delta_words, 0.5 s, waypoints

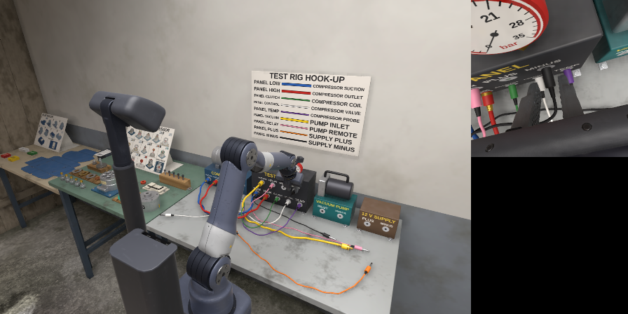R 249 687 1151, 26 86 43, 85 0 -53, 25. Base. Camera 1643, -1 41 91, 100 3 0

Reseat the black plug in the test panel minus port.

R right 5 down 17 away 9 tipaway 0
